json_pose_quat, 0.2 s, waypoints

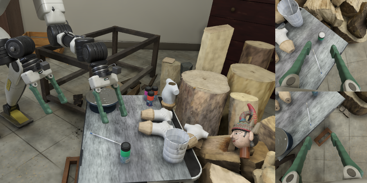R 629 10 153, 47 15 -87, 19 -98 -7, 66. L 854 106 162, 56 -15 -82, -26 -97 0, 66. Camera 1297 -396 646, -50 72 -49, 79 60 8
{"right": {"position": [0.629, 0.010, 0.153], "rotation": [0.056, -0.963, -0.085, -0.249], "gripper": 0.066}, "left": {"position": [0.854, 0.106, 0.162], "rotation": [0.039, 0.945, -0.123, 0.299], "gripper": 0.066}}

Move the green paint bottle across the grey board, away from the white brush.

{"right": {"position": [0.629, 0.010, 0.118], "rotation": [0.057, -0.963, -0.084, -0.250]}, "left": {"position": [0.854, 0.106, 0.132], "rotation": [0.039, 0.945, -0.123, 0.301]}}
